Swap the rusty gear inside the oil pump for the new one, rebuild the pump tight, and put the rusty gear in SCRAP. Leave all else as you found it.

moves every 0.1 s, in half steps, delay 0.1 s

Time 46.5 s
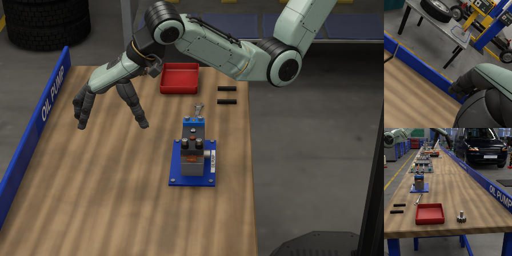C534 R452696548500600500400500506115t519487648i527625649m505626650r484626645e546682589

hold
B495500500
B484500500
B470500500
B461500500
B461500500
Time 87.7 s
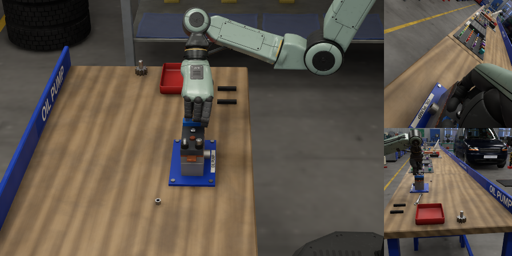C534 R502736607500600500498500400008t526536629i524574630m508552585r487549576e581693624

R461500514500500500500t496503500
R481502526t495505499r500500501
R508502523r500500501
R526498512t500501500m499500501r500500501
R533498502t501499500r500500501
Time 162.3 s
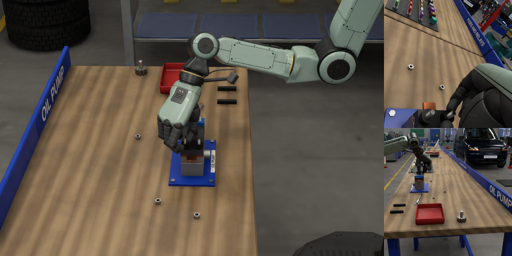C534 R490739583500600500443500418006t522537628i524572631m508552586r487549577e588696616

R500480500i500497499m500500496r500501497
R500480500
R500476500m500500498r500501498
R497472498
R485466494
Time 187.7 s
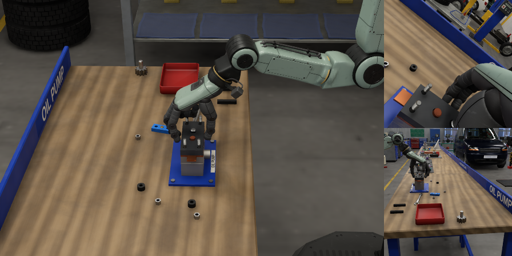C534 R496738597500600500400500505058t520518649i531595650m509595650r487548580e609700616

Ri500494500m500495500
Rt500503500i500499500m500499500
Rt500511498i499498499m500499499r500500498
Rt501516498i499496499m499497499r500500496
Rt501515498i499494499m499495499
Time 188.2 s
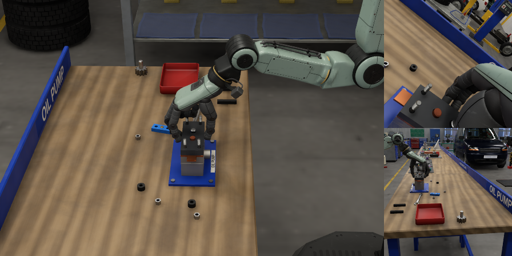C534 R496738597500600500400500505054t520520649i531592650m508593650r487548578e609700616

R500496500t501514498i500492499m500492498r500500496
R500488500r500500497
R500480500r500500497
R498476499i499492499r500501497
R500476500
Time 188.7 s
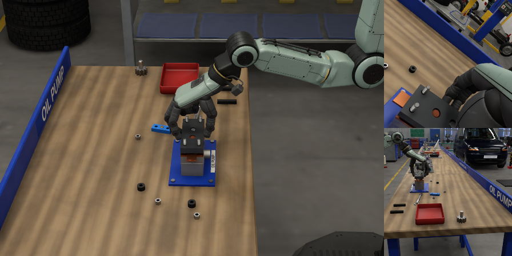C534 R496735597500600500400500505053t520520649i531592650m509592649r487549572e608700616

R500478500m499493499r500501497
R500480500
R500478500r500501497
R500476500
R500472500
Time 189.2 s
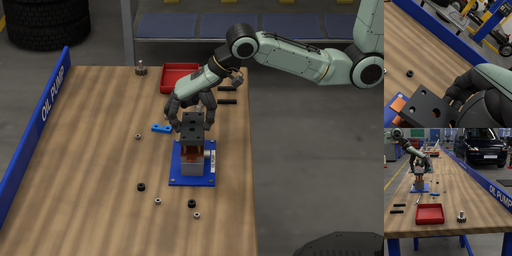C534 R496729597500600500400500505053t520519649i531592650m508592650r487550568e607699616

R489468502r500501499
R469466502
R443474503
R420488504
R408500505
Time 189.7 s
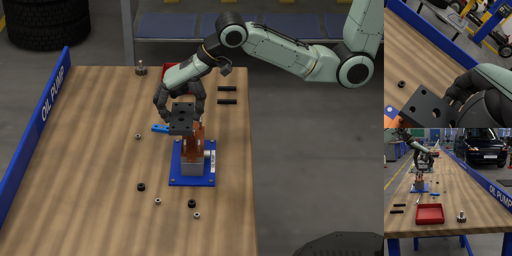C534 R484723597500600500400500505053t520519649i531592650m508592650r487551567e594697614

R405504505
R412516506
R428536505
R452560502
R480582500
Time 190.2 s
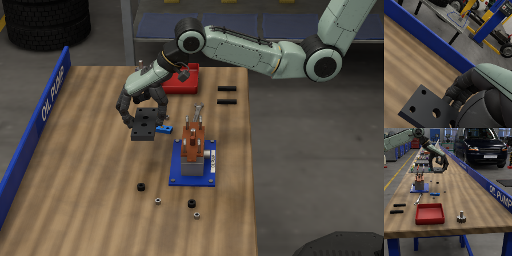C534 R463731598501600500400501505053t520519649i531592650m508592650r487551567e576692612

R497592500
R504588501
R504574501
R503558500
R503540500
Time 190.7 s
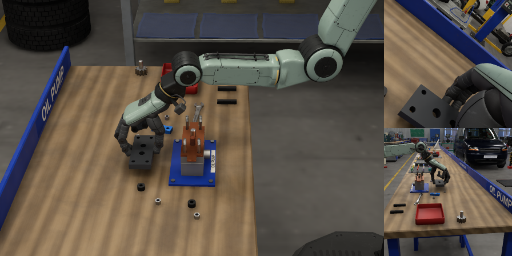C534 R462753599500600500400500505053t520519649i531592650m508592650r487551567e578692613

R503526500
R503514500
R500504500t500515498m500493498
hold
hold
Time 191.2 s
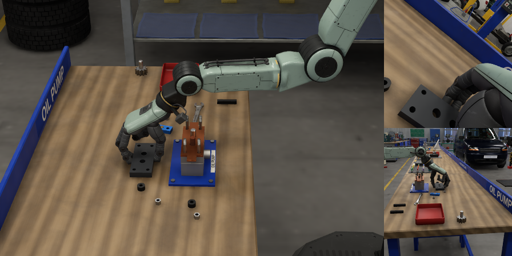C534 R462757599500600500400500505053t520519649i531591650m508592650r487551567e578692613

R501504498t500507499i500496499m500497499
Rt501500500i500501500m500500501
Rt500499500m500501500
Ri500501500
R502504501t500499500i500501500m500501500
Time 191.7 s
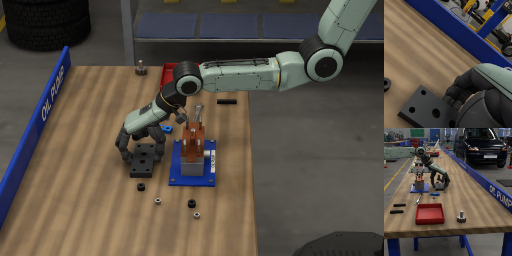C534 R462757598500600500400500505056t520518649i531593650m508593650r487551567e578692613

Ri500501500m500502500
Rt500495500i500506500m500506500r500500501
Rt500493500i500508500m500509500r500498506
Rt500492500i500508500m500508500
Ri500502500m500506500r500499506
Ri500499500r500499507
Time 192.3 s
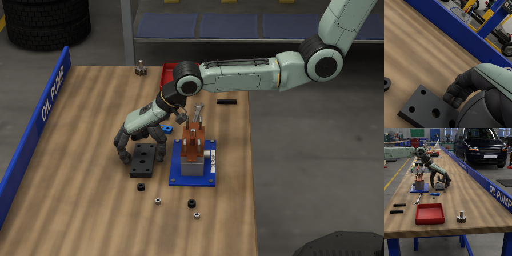C534 R462757599500600500400500505072t520510649i531602650m508602649r487549573e578692613

Rt499498500m500502500
R500498500t500501500r500499504
R500492500t500507500i500498500m500497500r500500501
R500480500t500513500i499495500m500494500r500500497
R501464498t501516499i499493500m500492499
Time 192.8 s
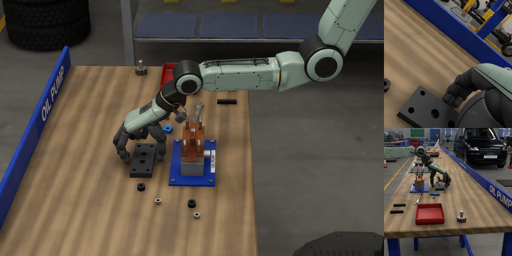C534 R462755599500600500400500505064t520516649i531598650m508600649r487548578e578692613

R500446500t500497500i500501500m500499500r500500501
R500430500r500500503
R500416500m500503501
R500406500t500496500i500502500
R510408500
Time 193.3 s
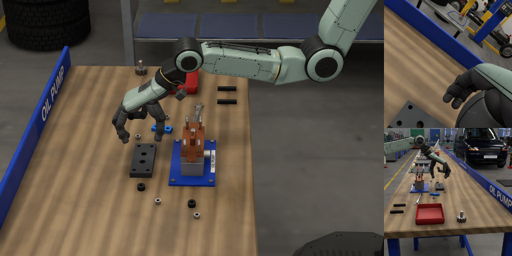C534 R463735599499600500400499505067t520513649i531599650m508599650r487548579e578692613

R531420498
R560446496
R584474496
R597494496
R600502495
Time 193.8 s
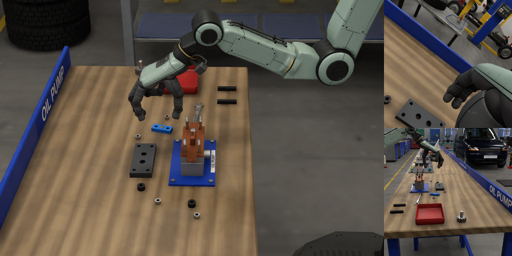C534 R480722598499600500400499505068t520513649i530600650m508599650r487548580e590696613

R590520496
R572544495
R546562498
R520568500
R503560500
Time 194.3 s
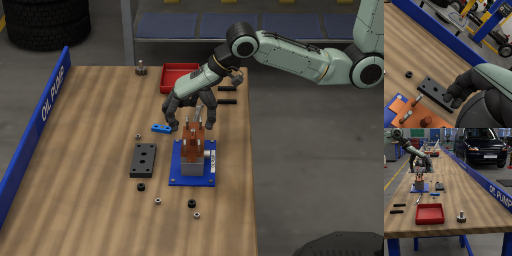C534 R496732597499600500400499505068t520513649i530600650m508599650r487548580e607699616

R500544500
R500528500
R500518500
R500512500
hold
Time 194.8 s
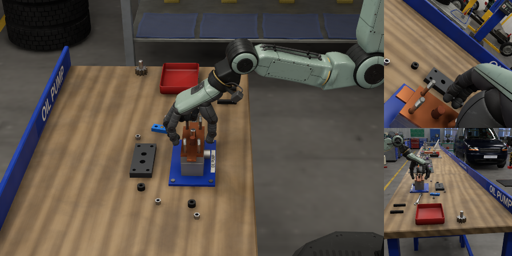C534 R496742597500600500400500505068t520513649i530600650m508599650r487548580e610700616

hold
hold
Rt500503500i500498500m500498500
Rt500506500i500495500m500495500
Rm500495500
Rt500504500i500495500m500495500
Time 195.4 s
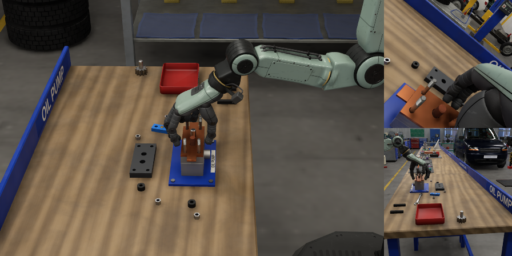C534 R496742597500600500400500505059t520517649i530596650m508595650r487548580e610700616

Rt500504500i500495500m500495500
Rt500499500i500495500m500495500
Rt499500500i500499500m500499500
Rt500505499i500499499m500498499r500500499
Rt501512499i500497500m500496499r500500496
Rt501514498i500495499m500494498
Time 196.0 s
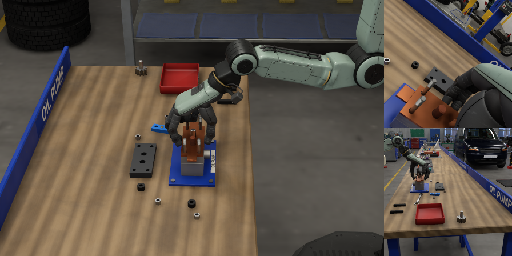C534 R496742597500600500400500505055t520519648i531592650m508592650r487548578e610700616

R500498500r500500496
R500490500t501513498i499493499m500493498r500500497
R500482500t501513499r500500497
R500478500r500501497
R500478500r500501497
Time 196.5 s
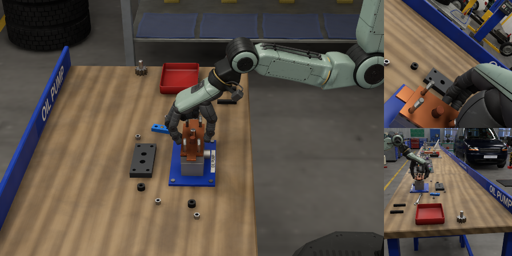C534 R496740597500600500400500505053t520519649i530592650m509592650r487549573e610700616

R500474500
R500474500r500501497
R498478499
R500478500
R500476500r500502499
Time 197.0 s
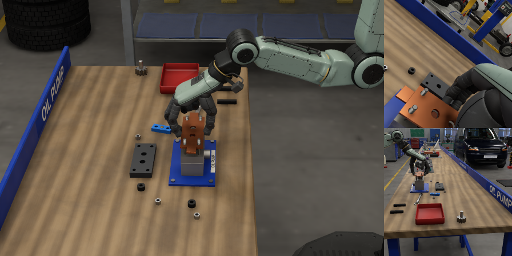C534 R496733597500600500400500505053t520519649i530592650m509592649r487550568e608700616

R500474500
R497462500
R487452501
R456462503
R423478504
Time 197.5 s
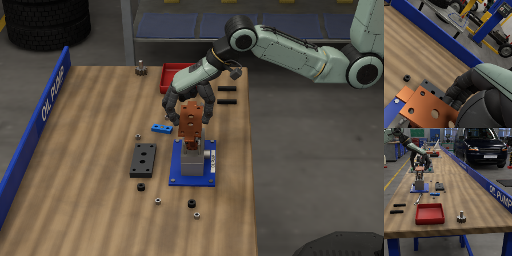C534 R492724597500600500400500505053t520519649i530592650m509592649r487552568e601699615

R405492505
R399502506
R402514506
R412526506
R445556505
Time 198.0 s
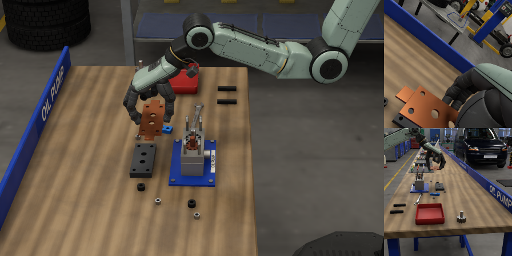C534 R465727598501600500400501505053t520519649i530592650m509592649r487552568e578692612

R479584502
R498596499
R503588500
R506572499
R503554500
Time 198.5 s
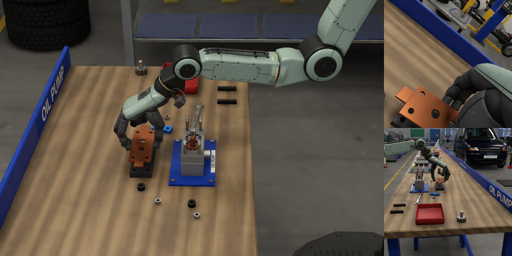C534 R463749599501600500400501505053t520519649i530592650m509592649r487552568e578692613

R503538500
R503524500
hold
R503502500
hold
